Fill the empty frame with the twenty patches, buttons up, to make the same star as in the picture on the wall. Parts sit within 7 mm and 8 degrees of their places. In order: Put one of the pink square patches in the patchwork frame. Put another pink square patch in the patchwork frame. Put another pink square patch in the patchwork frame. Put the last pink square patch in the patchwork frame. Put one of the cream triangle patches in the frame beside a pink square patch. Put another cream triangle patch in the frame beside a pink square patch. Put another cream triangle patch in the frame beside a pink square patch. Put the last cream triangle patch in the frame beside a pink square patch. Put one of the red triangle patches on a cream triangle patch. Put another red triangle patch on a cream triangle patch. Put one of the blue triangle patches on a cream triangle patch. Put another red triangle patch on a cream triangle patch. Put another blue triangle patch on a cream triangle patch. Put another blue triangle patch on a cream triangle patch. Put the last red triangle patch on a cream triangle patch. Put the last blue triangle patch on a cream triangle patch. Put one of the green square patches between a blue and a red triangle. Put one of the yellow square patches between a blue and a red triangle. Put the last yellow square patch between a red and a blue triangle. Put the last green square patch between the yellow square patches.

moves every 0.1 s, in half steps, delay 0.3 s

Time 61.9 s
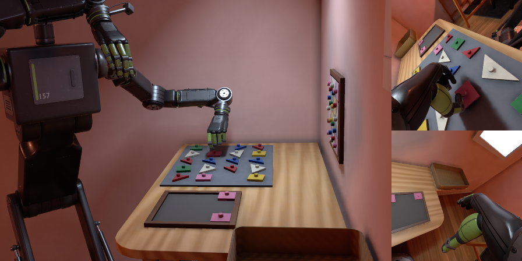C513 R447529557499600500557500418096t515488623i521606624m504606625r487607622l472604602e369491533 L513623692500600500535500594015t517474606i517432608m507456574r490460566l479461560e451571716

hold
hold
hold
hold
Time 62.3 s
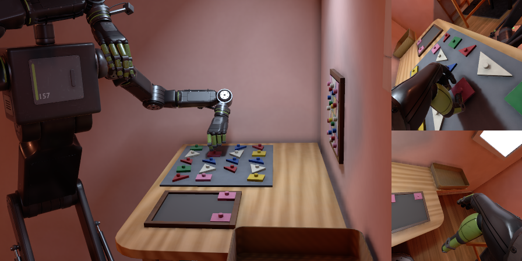C513 R447529557499600500557500418096t515488623i521606624m504606625r487607622l472604602e369491533 L513625694500600500536500593015t517474606i517432608m507456574r490460566l479461560e451571716

L499498498
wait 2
L496508498t501495500i501505500
L497520497
L499518498t500496500i500505500
L499508498i501505500
Lt500499500i501505500
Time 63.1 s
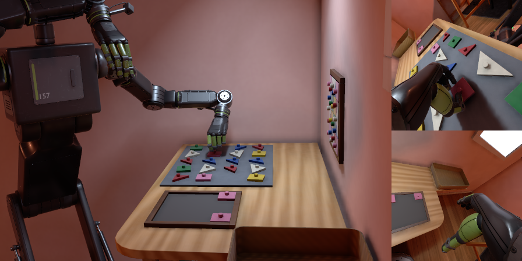C513 R447529557499600500557500418096t515488623i521606624m504606625r487607622l472604602e369491533 L512626693500600500536500593011t518471606i518435608m507456574r490460566l479461560e451571715

Lt500498500i501505500
Lt500497500i500505500
Lt500499500i500501500
Lt500499499i500502498r500500499l500500499
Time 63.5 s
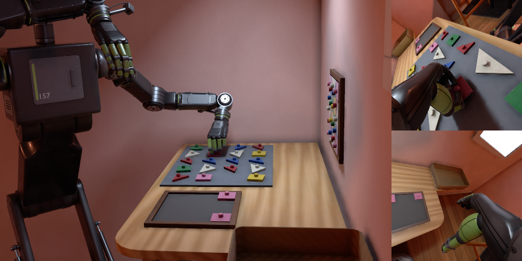C513 R447529557499600500557500418096t515488623i521606624m504606625r487607622l472604602e369491533 L513628693500600500536500593005t518468606i519441608m507456574r490460566l479461560e452572715

L498496501t501496498i501504497m500500497r500500497l500500498
L498488501l501500497
L497478497t500496498i501505498m500500497r500500497
L493468482t500496498m500500497r500500497l501499497
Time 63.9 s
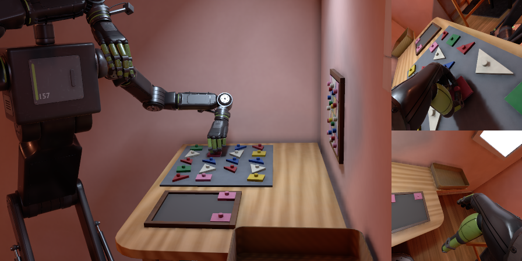C513 R447529557499600500557500418096t515488623i521606624m504606625r487607622l472604602e369491533 L513628693500600500536500593004t518467606i518442608m507456574r490460565l479461559e451572715

L487460466m500500497r500500497
L480462441i501506497m500500497r500500497l500500498
L473472418m500500497r500500497l500500498
L469482404
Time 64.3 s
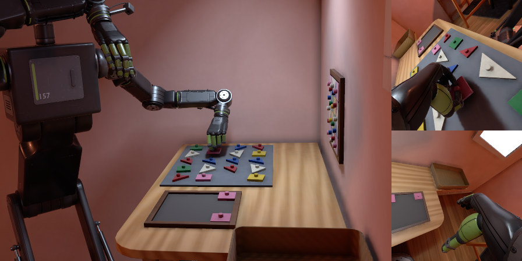C513 R447529557499600500557500418096t515488623i521606624m504606625r487607622l472604602e369491533 L512623691500600500536500593003t518466606i519442608m507456569r490460562l479461555e451572715

L468488396m500500497r500499498l500499498
L465494393
L465496393
L465496393m500499498r499499499l500499499e510516481
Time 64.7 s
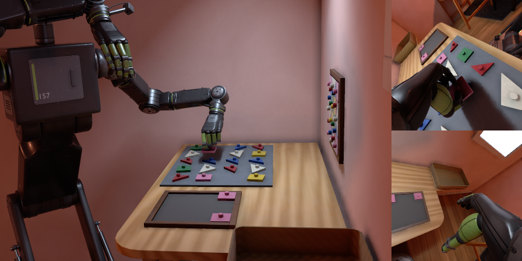C513 R446529557499600500557500418096t515488623i521606624m504606625r487607622l472604602e369491533 L506618673500600501536499593003t518466606i519442608m507456566r491460558l479460553e447575715

L465498393
L467498395499498498500
L467496395r500499499l500499499
L465496396
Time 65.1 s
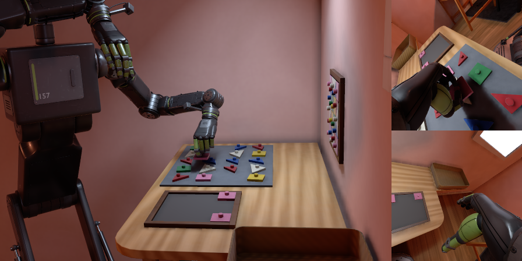C513 R447529557499600500557500418096t515488623i521606624m504606625r487607622l472604602e369491533 L498618649500600501536499593003t518466606i519442608m507455563r490459557l479459552e448579710

L465498396
L464498395
L465498393
L467498395
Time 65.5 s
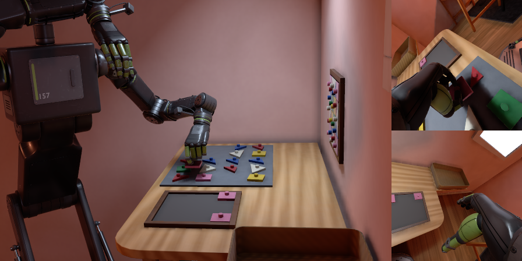C513 R447529557499600500557500418096t515488623i521606624m504606625r487607622l472604602e370491533 L491618626500600501535499594003t518466606i519442608m507455563r490458556l478458551e454583703

L465498396e525530421
L466502403e516530419
L468508412e508526425
L476514434e499520443
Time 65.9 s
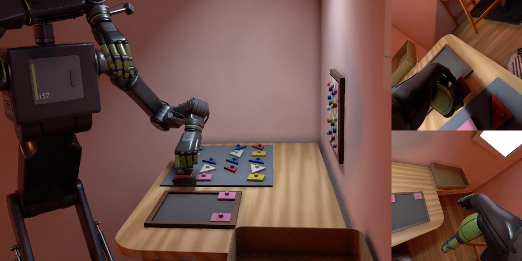C513 R447529557499600500557500418096t515488623i521606624m504606625r487607622l472604602e370491533 L484618602500600501535499594003t518466606i519442608m507455563r490458556l478458551e462588690

L485520458
L492522481
L496520495
L498510501
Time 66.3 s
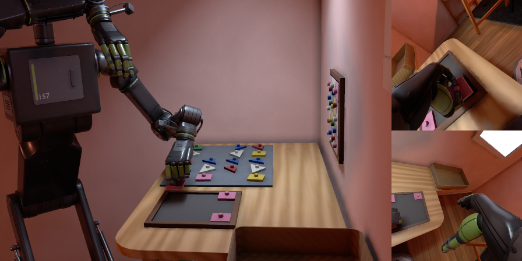C513 R447529557499600500557500418096t515488623i521606624m504606625r487607622l472604602e370491533 L478621585500600501535499594003t518466606i519442608m507455563r490458556l478458551e464594674

hold
hold
L497498500
L498502501500498500500
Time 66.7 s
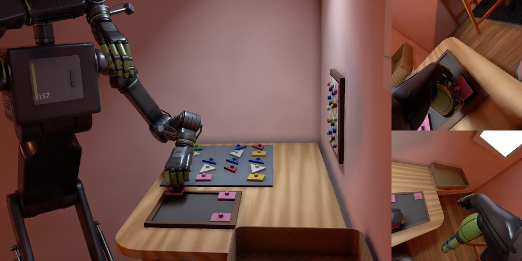C513 R447529557499600500557500418096t515488623i521606624m504606625r487607622l472604602e370491533 L478624584500600500535500594003t518466606i519442608m507455563r490458556l478458551e463595672

L498508504500496500500
L497508503500496500500
L497508500
L497508500
L497508503
L495506504
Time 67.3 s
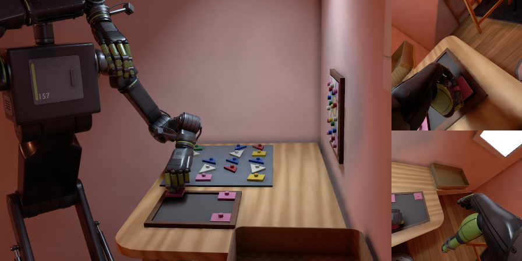C513 R447529557499600500557500418096t515488623i521606624m504606625r487607622l472604602e370491533 L478626584500600500533500595003t518466606i519442608m507455563r490458556l478458551e462595673

L495504504
L495502504
L495502504
hold
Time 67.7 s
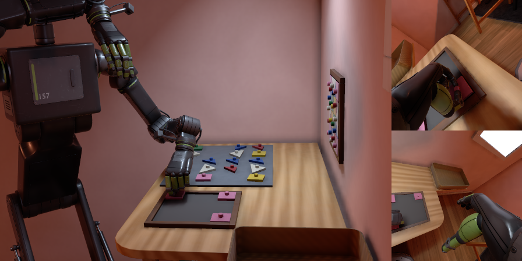C513 R447529557499600500557500418096t515488623i521606624m504606625r487607622l472604602e370491533 L478628584500600500532500595003t518466606i519442608m507455563r490458556l478458551e461596674

hold
hold
hold
L497500503
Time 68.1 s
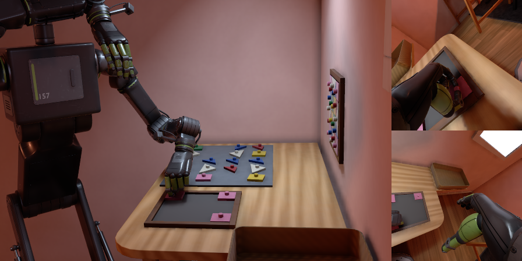C513 R447529557499600500557500418096t515488623i521606624m504606625r487607622l472604602e370491533 L477629585500600500532500595003t518466606i519442608m507455563r490458556l478458551e461596674

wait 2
Lt500497499i501505498r500499500
Lt500499499i500502499
Lt500501500i500499500r500501500
Lt500503501i500497500r500501500
Lt500505501i500495500
Lt500509501i499490499m500501504r500500503l500501503
L497496500t500505499i499493499m500501506r500501503
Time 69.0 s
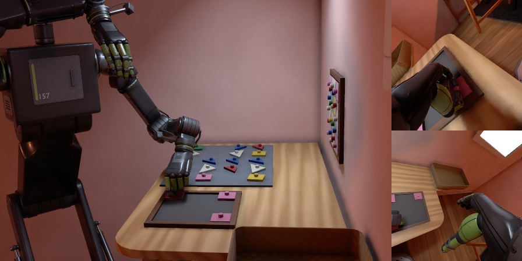C513 R447529557499600500557500418096t515488623i521606624m504606625r487607622l472604602e370491533 L477629585500600500532500595004t518467606i519441608m507455563r490458556l478458551e461596675

Li499496500m500500506r500501507l501502506
Lm500500506l500501503
L497490500t500499500m500500505l501502503
L498480501m500501504r500500502l501501503
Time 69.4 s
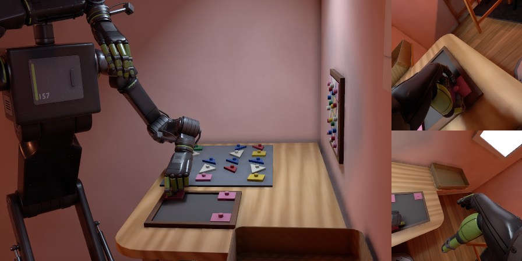C513 R447529557499600500557500418096t515488623i521606624m504606625r487607622l472604602e370491533 L477629585500600500532500595016t518475607i518433607m507456566r490459558l478459553e461596675

L505472509r500500502
L512468521500498500500l500500502
L523468540500494500500r500500501
L533474558500492500500e502482546
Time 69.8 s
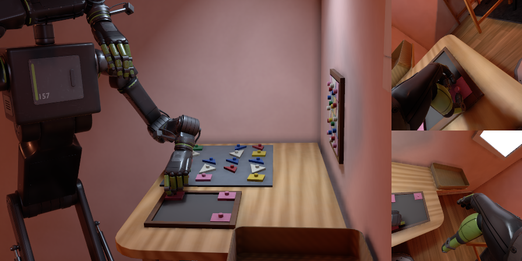C513 R447529557499600500557500418096t515488623i521606624m504606625r487607622l472604602e370491533 L477627585500600500532500595015t518474606i518432608m507456573r490459564l479461557e461595675

L539484572500490500500e494480555
L544492578500490500500e489478556
L547496578502490499500e488478552
L546498576502490499500e487480547
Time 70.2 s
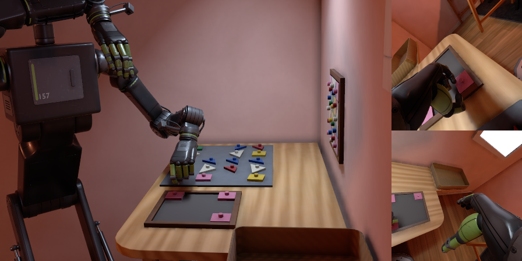C513 R447529557499600500557500418096t515488623i521606624m504606625r487607622l472604602e370491533 L482621593500600500529500596014t518474606i517432608m507457574r490459566l479461559e463592681

L543504573500492500500e485484541
L539510569500492500500e483488533
L529516554502492499500
L518518537
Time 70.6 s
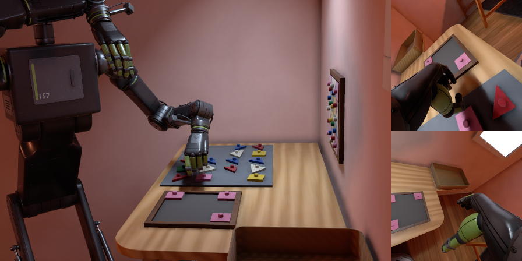C513 R447529557499600500557500418096t515488623i521606624m504606625r487607622l472604602e370491533 L493620610500600500521500598014t518474606i517432608m507457574r490459566l479461559e460587694

L508512519
hold
L499498498500498500500
hold
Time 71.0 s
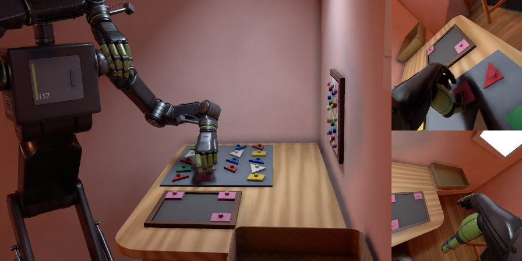C513 R447529557499600500557500418096t515488623i521606624m504606625r487607622l472604602e369491533 L500624622500600500517500599014t518474606i517432608m507457574r490459566l479461559e456586699

L497498500t500497500i500504500
L497506500t500495500i500505500
L497518500i501505500
L497518500i501505500
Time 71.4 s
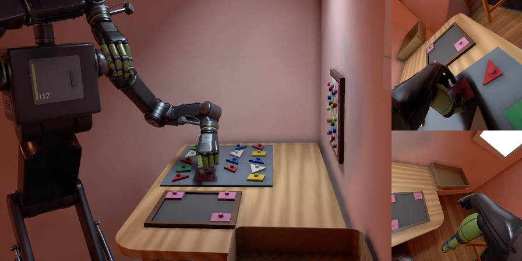C513 R447529557499600500557500418096t515488623i521606624m504606625r487607622l472604602e369491533 L501625623500600500516500599014t518474606i517432608m507457574r490459566l479461559e456586699

L497510500i501505500
Lt500499500i500505500
Lt500497500i500505500
Lt500496500i500505500
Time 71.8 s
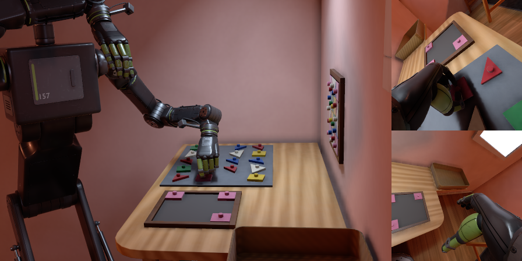C513 R447529557499600500557500418096t515488623i521606624m504606625r487607622l472604602e369491533 L500628623500600500516500599007t518469606i518438608m507457574r490459566l479461559e455587699

Lt500499499i500502499
Lt500497498i501503497m500500498r500500498l500499498
Lt500496497i501504496m500500497r500500497l501500497
L497490500t501495498i501505497m500500497l501499497
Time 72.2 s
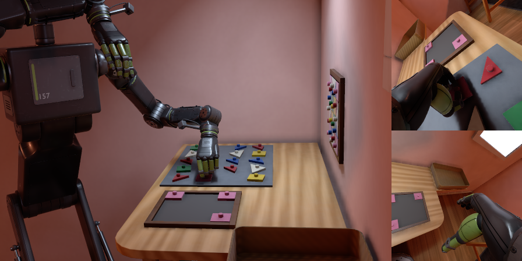C513 R447529557499600500557500418096t515488623i521606624m504606625r487607622l472604602e369491533 L500628623500600500516500599003t518467607i518443609m507457574r490459566l479461559e455587699

L497480500m500500497r500500497l501499498
L494468490i501506498m500500497r500500497l500500498
L488462473t500496498m500500497l500500498
L480462451i501506497m500500497r500500497l500500498
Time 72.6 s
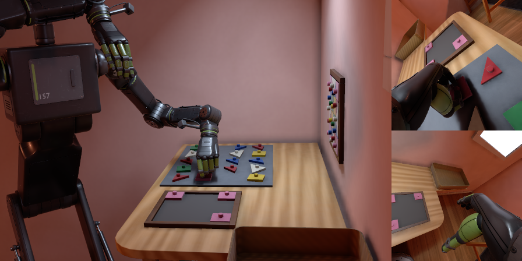C513 R447529557499600500557500418096t515488623i521606624m504606625r487607622l472604602e370491533 L500627623500600500516500599002t518466606i518442608m507457571r490459563l479460556e455587699

L473470431500502500500
L466478416m500500497r500499497l500499498
L464486407
L462492404e521524428
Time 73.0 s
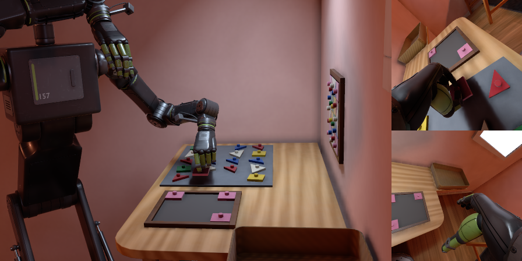C513 R447529557499600500557500418096t515488623i521606624m504606625r487607622l472604602e369491533 L497620615500600500516500599002t518467606i518443608m507457567r490460559l479460554e458586697

L462494404m500499498r499499499l500499499e514526423
L461496407500502500500e511524420
L461496407
L463496406r500499499
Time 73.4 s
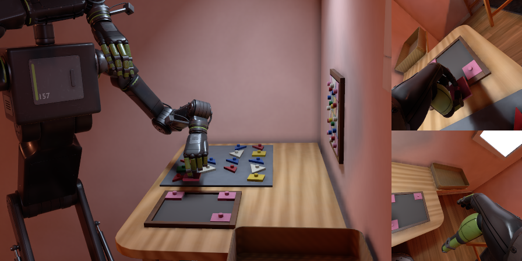C513 R447529557499600500557500418096t515488623i521606624m504606625r487607622l472604602e370491533 L490618594500600500517500599002t518467606i518443608m507457564r491459557l479459552e465590684

L463496406
L461496407
L461498407
L464502410499502498500
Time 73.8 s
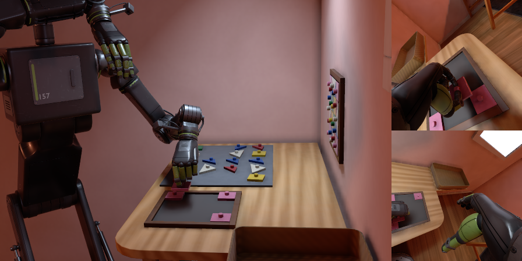C513 R447529557499600500557500418096t515488623i521606624m504606625r487607622l472604602e370491533 L482618573500600501517499598003t518467606i518443608m507456563r490458556l478458551e467594665

L466504419
L474512438
L481520459
L488522479
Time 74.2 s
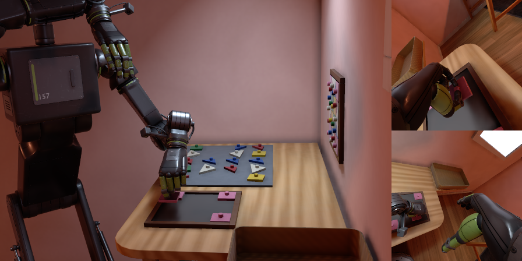C513 R447529557499600500557500418096t515488623i521606624m504606625r487607622l472604602e370491533 L475619553500600501518499598003t518467606i518443608m507456563r490457556l478458551e465595646

L495520494
L498512501e488506502
L498504501
hold
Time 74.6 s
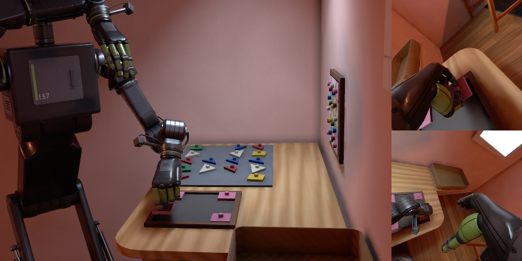C513 R447529557499600500557500418096t515488623i521606624m504606625r487607622l472604602e370491534 L472623545500600501518499598003t518467606i518443608m507456563r490457556l478458551e463595638

hold
hold
L497500503
L497504503
L498508501
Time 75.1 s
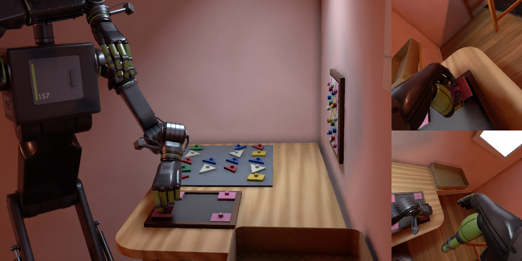C513 R447529557499600500557500418096t515488623i521606624m504606625r487607622l472604602e370491534 L472625545500600501518500598003t518467606i518443608m507456563r490457556l478458551e461596638

L497510500
L496508501
L496508501
L496506498
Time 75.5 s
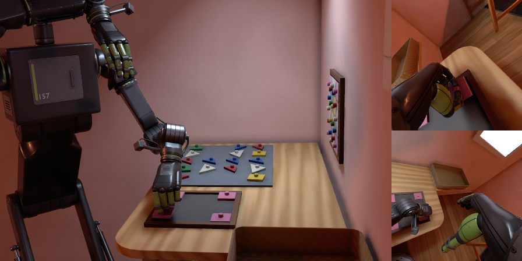C513 R447529557499600500557500418096t515488623i521606624m504606625r487607622l472604602e370491534 L472626545500600500518500598003t518467606i518443608m507456563r490457556l478458551e461596638

L495504497
L495502497
L494502500
hold
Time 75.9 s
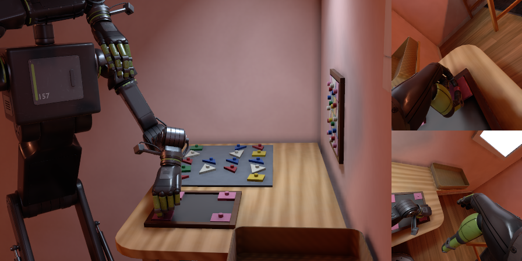C513 R447529557499600500557500418096t515488623i521606624m504606625r487607622l472604602e370491534 L471628545500600501518499598003t518467606i518443608m507456563r490457556l478458551e460597639

Lt499497499m500499500
Lt499498499i501505497
Lt499499499i501504498m500500502r500500501l500500501
Li501503498r500501502
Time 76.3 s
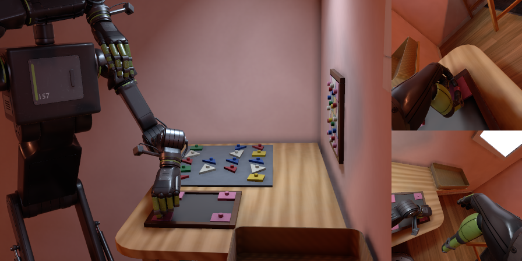C513 R447529557499600500557500418096t515488623i521606624m504606625r487607622l472604602e370491534 L471629545500600500518500598003t518467606i518443608m507455563r490457556l478458551e460597638

Lt500499500i500501500m500500501r500500501
L497498500t500501500i500499500m500500498r500500499l500500499
Lt500503501i499497500
Lt500505500i499495499m500500499
Lt500509501i499491499m500501504r500501502l501502502
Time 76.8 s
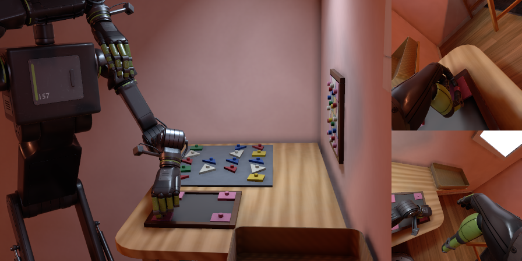C513 R447529557499600500557500418096t515488623i521606624m504606625r487607622l472604602e370491534 L471629545500600500518500598003t517467607i519442608m507455564r490458558l478458552e460597638

Lt500505500i499493500m500502507r500502506l500501503
Lt500501499m499501508l501502506
Li500499500m499500506
L498490501m500499504r500500502l500500503
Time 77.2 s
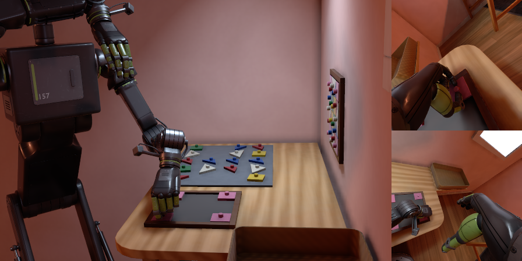C513 R447529557499600500557500418096t515488623i521606624m504606625r487607622l472604602e370491534 L470629544500600501518500598012t517473607i518437608m507455564r490458557l478459551e460597638

L498480501m500500503r500500502l500500502
L502472512m500500502r500500502
L508468528500498500500r500500502
L515470552500496500500r500500502l501500501
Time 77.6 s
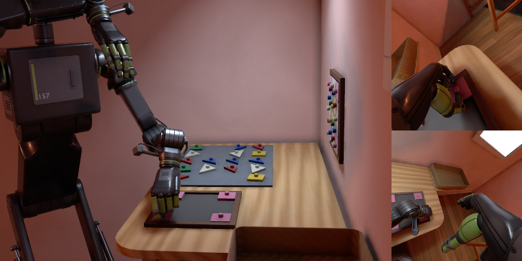C513 R447529557499600500557500418096t515488623i521606624m504606625r487607622l472604602e370491534 L470629544500600500518500598015t517474606i517433608m506457572r490460563l478461557e460597638

L522474573500494500500
L528484589500492500500
L530490595500492500500
L531496596500492500500
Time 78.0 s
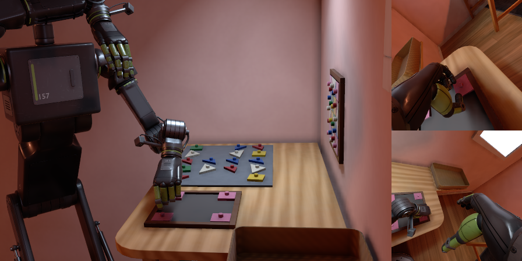C513 R447529557499600500557500418096t515488623i521606624m504606625r487607622l472604602e370491534 L473623550500600500516500599014t517474606i517432608m506457574r490460565l479461559e462597643

L531498596501492502500e496492589
L531498599501492502500e491488589
L531498599500492500500e489480590
L530498598502492499500e487476587
